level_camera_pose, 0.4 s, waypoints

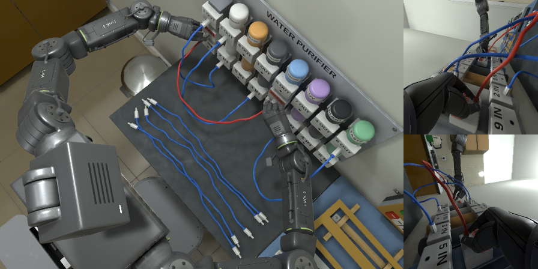R 211 1055 370, 11 55 83, -62 -62 49, 3, tips 16 29 104, 13 52 106, 6 38 53, -9 36 47, -18 35 43. L 1 1053 601, 76 63 14, -58 57 58, 4, tips 14 -27 105, 14 -49 106, 6 -38 53, -8 -36 47, -18 -35 42. Base. Camera 1286, 0 97 26, 100 0 0
R553764342511555583438438549003t500500500i500500500m500500500r500500500l500500500 L500763400576563514442557558004t500500500i500500500m500500500r500500500l500500500 B500500500

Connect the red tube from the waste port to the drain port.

R551760337511555583438438549008t499495500i500505500m500500501r500499500l500500501 L495760399576563514442557558009t500504500i499495500m500501501r500500501l500500502
